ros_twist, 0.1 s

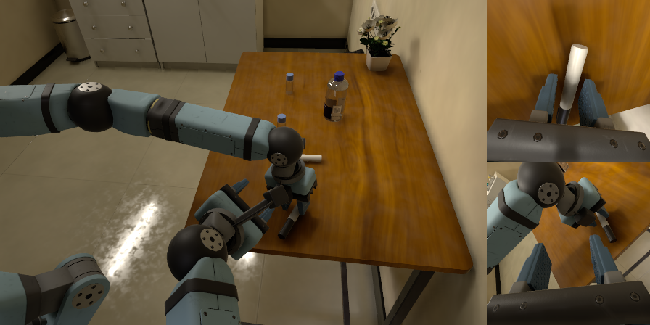R 562 -242 182, 80 43 -41, 21 -85 -49, 52. L 710 -203 29, 14 -12 -98, 39 -91 16, 31. Camera 346 -556 642, 40 60 -69, 80 -59 -5

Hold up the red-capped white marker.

right_twist: {linear: {x: 0.000, y: -0.001, z: 0.000}, angular: {x: 0.00, y: 0.00, z: 0.00}}
right_gripper: {position: 0.052}
left_twist: {linear: {x: -0.009, y: 0.072, z: 0.120}, angular: {x: -0.35, y: 0.23, z: 0.32}}
left_gripper: {position: 0.037}
